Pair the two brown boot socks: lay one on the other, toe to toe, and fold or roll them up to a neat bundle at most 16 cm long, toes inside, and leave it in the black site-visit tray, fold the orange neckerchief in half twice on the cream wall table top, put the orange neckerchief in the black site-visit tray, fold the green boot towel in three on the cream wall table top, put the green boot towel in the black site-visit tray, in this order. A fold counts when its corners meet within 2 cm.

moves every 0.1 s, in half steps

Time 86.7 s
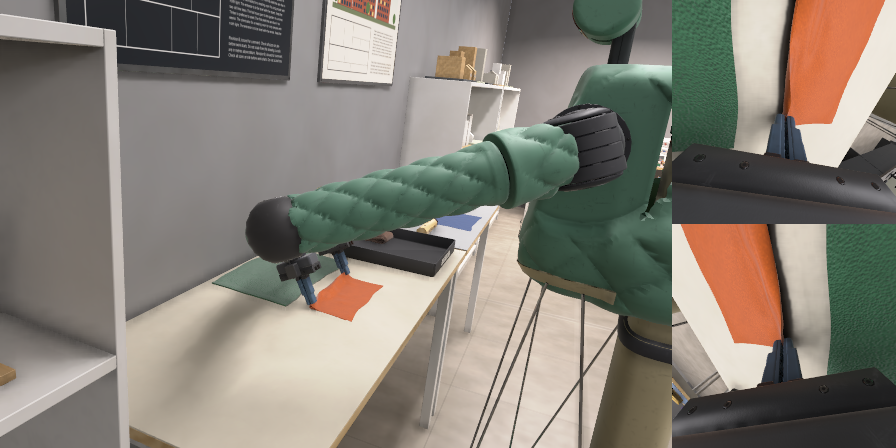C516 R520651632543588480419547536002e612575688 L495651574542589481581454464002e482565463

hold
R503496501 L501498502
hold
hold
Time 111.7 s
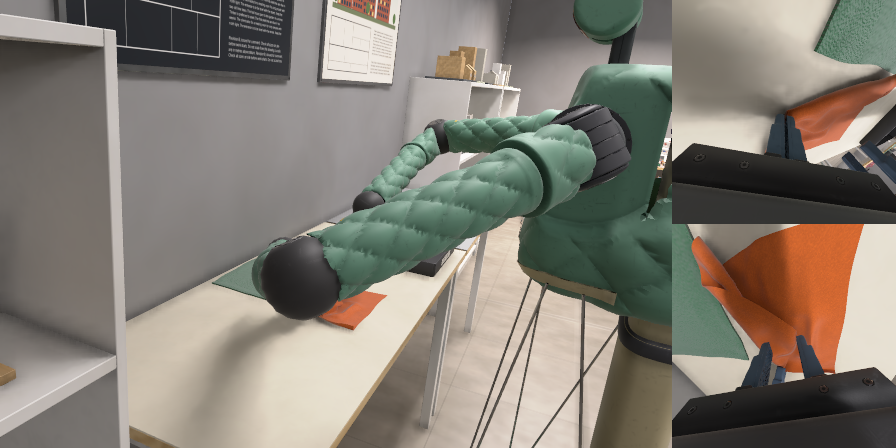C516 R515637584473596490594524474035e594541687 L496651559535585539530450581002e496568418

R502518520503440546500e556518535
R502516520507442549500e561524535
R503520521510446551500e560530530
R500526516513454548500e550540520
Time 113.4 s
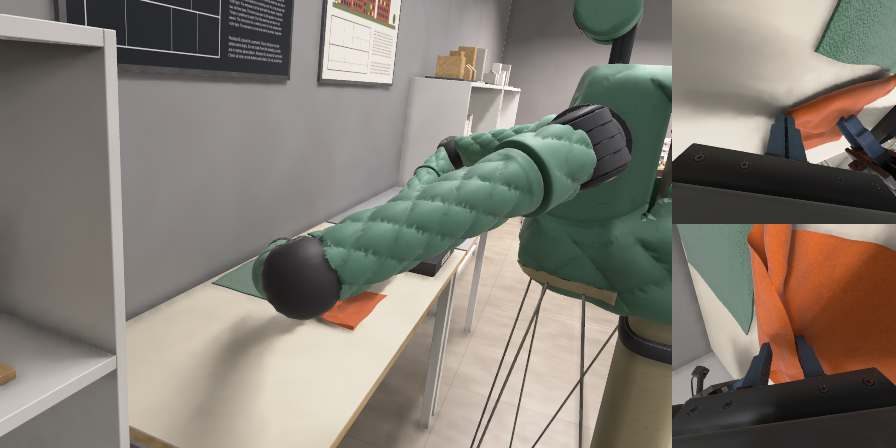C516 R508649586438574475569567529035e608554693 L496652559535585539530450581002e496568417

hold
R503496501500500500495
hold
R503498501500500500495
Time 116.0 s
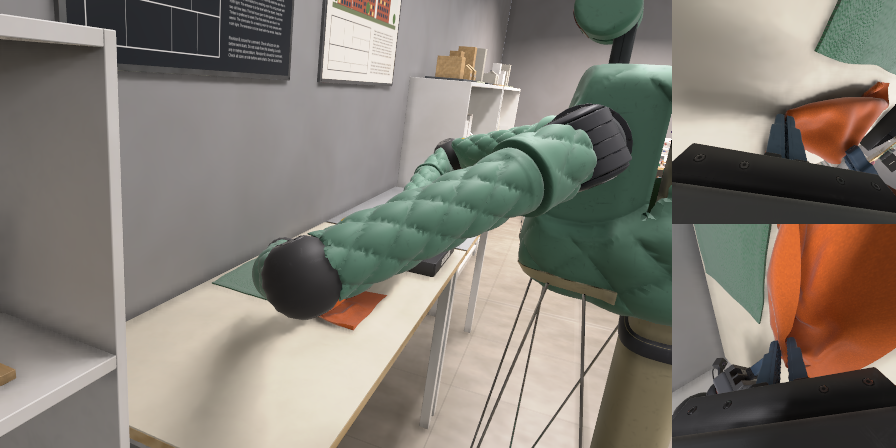C516 R512637578435575487574566515011e605557690 L496651559535585539530450581002e496568417

R530482456500538500500
R529486458501538502500
R527490462502534503500
R519494473501522502500e473532467
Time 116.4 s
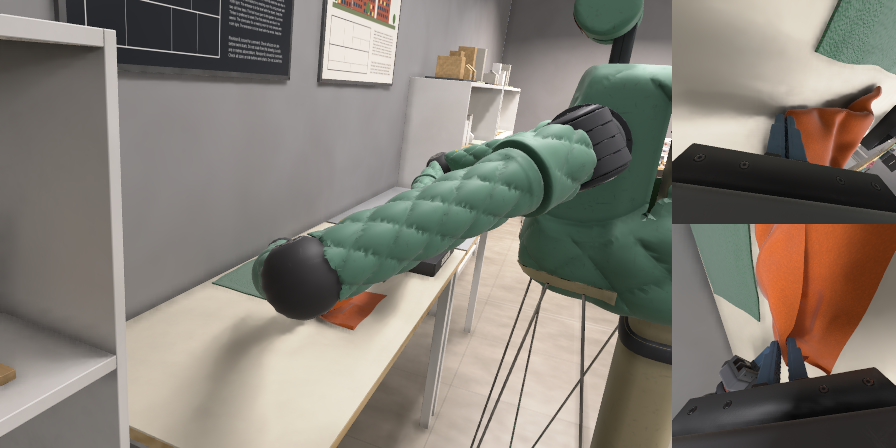C516 R517634569434575505575566495011e598569681 L496652559535585539530450581002e496568418

R510496490501510502500e485510485
hold
R503498501
hold
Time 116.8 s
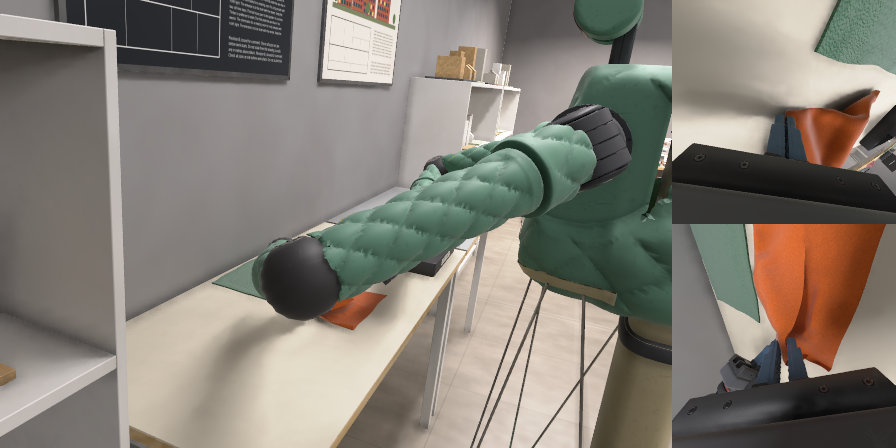C516 R518634568434574508574567492011e596570680 L496651559535585539530450581002e496568418

hold
hold
hold
hold
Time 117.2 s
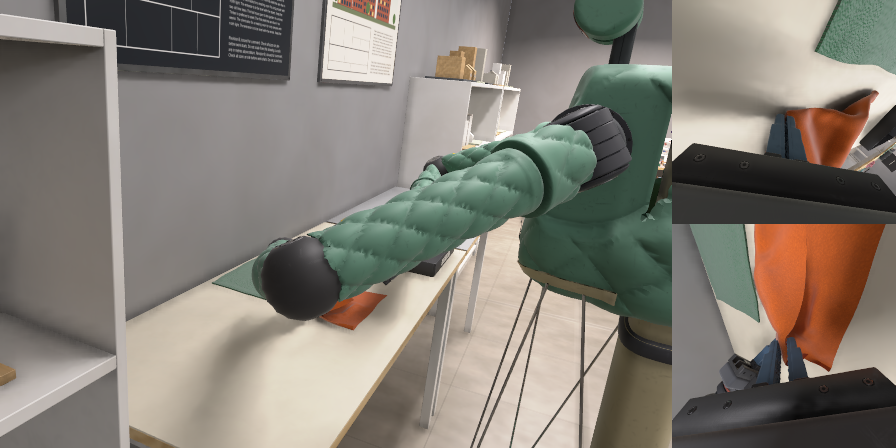C516 R518634567434574508574567492011e596571679 L496652559535585539530450581002e496568418

hold
hold
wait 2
R508502482498506501500
R514508463497510502500
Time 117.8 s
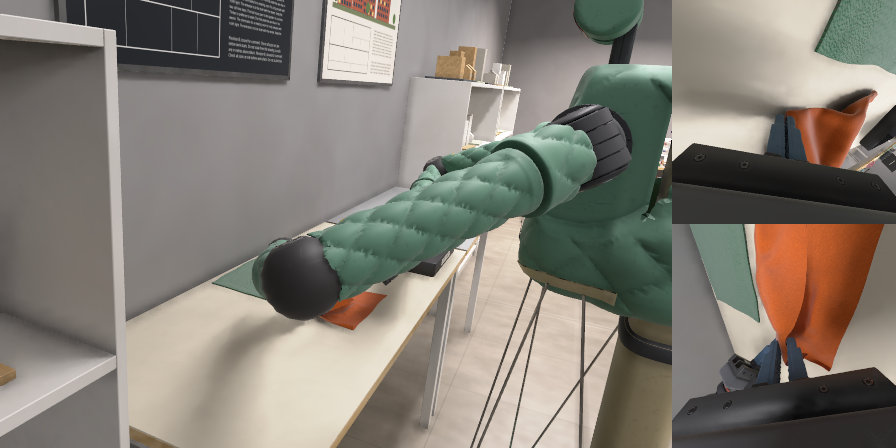C516 R519635566434574509574567490011e595572678 L496651559535585539530450581002e496568418

R517512452497512502500
R517512449497514502500
R519514448497516502500
R518516451499514503500e474542446
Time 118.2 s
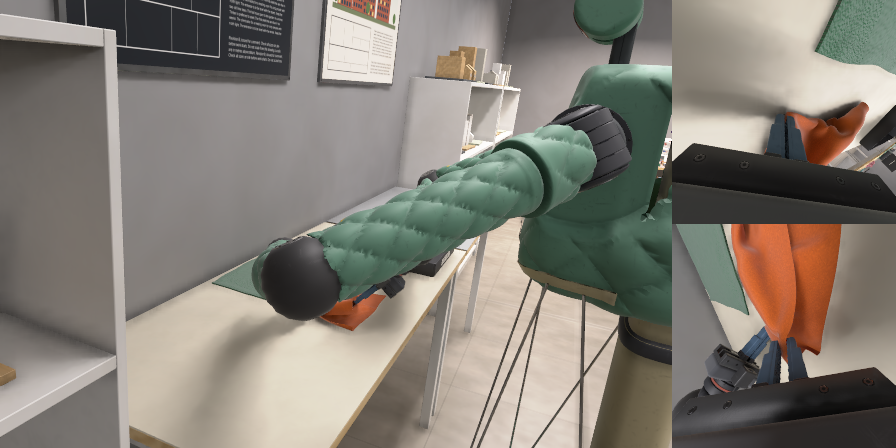C516 R522638555434574513572567481011e590582668 L496652559535585539530450581002e496568418

R514524463501512502500e479534454
R510534476502512499500e487534459
R508538489505512497500
R510534497510512497500
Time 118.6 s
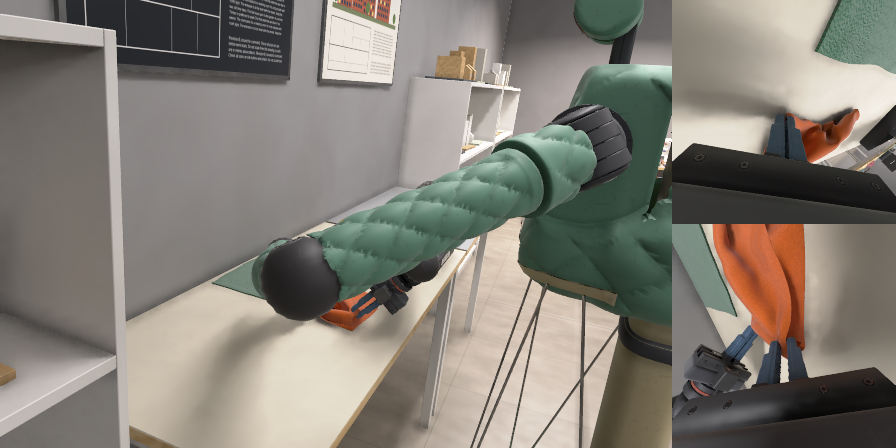C516 R524645549436574521570567476011e587590659 L496652559535585539530450581002e496568418

R511524512516516496500
R514514524521518493500
R511506528521516493500
R510502531522516495500
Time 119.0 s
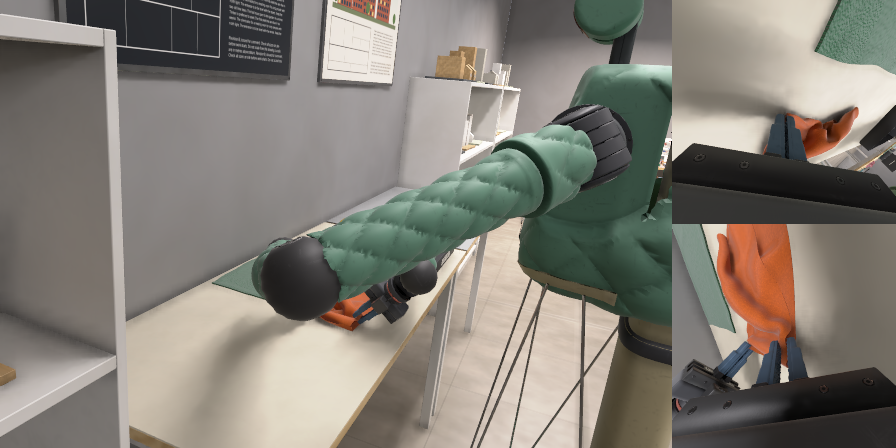C516 R525649553443573538570567477011e584593654 L496652559535585539530450581002e496568418

R511500528520514496500
R511500524518512495500e485496485
R508498514511508496500
R503498505
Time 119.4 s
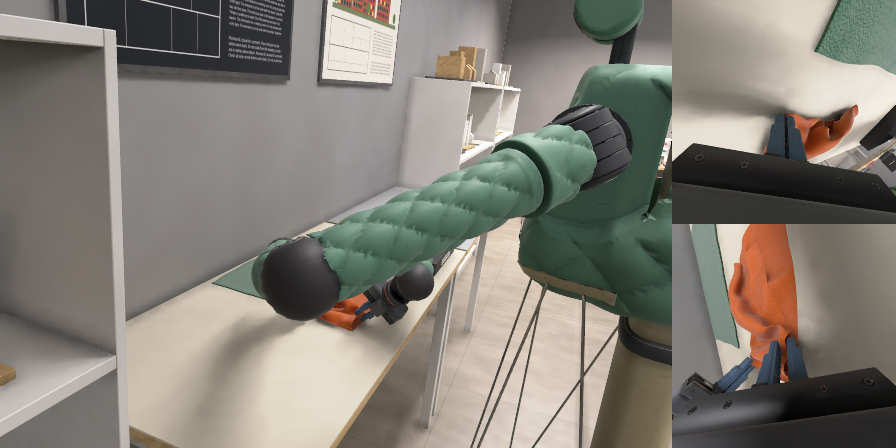C516 R527650558449569552571567479011e582593651 L496651559535585539530450581002e496568418

hold
hold
hold
R503496501500500500510
hold
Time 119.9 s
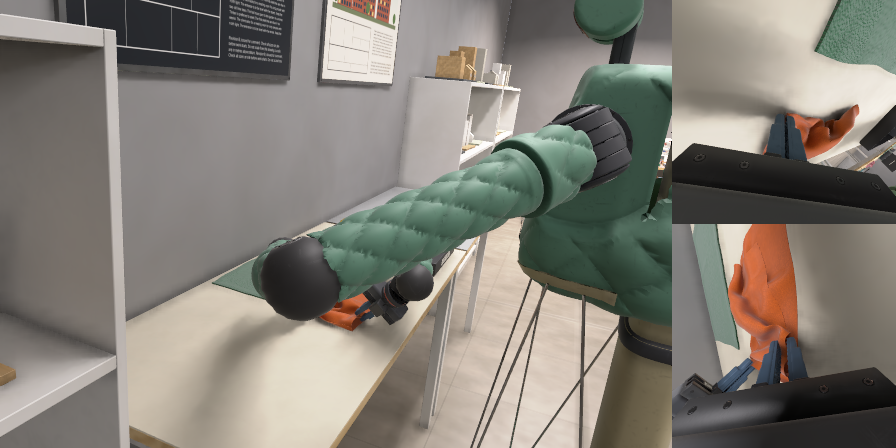C516 R527650558450569552571567479012e582593651 L496651559535585539530450581002e496568418

hold
hold
R510496497498500501500
R526494490496502500500
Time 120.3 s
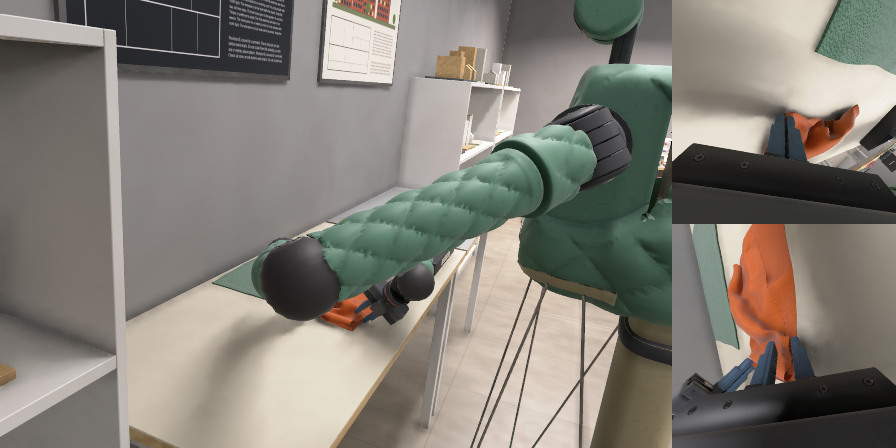C516 R528650558450570551571567478021e582593651 L496652559535585539530450581002e496568418

R535486481487510501500
R530470476469524501500
R519462476455538502500
R508462477448546501500
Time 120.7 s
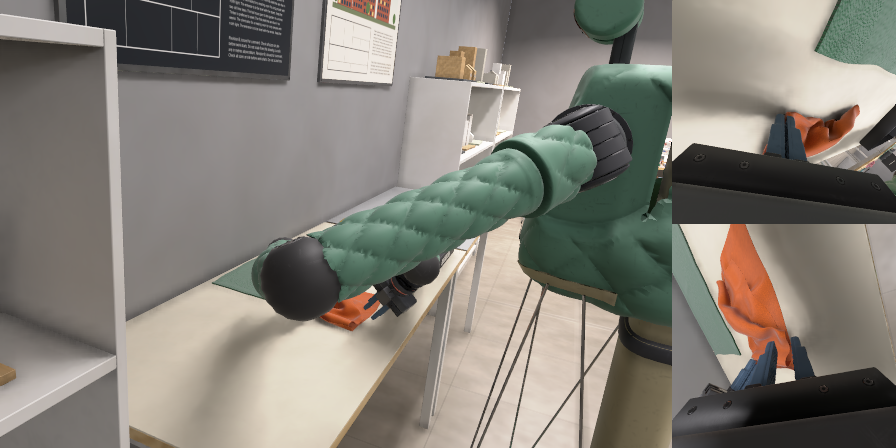C516 R533644552459581542562558448021e589602650 L496651559535585539530450581002e496568418

R497468479447552500500e552564482
R487474484453554499500
R482480487457560497500e530546472
R478486489461562496500e503512485
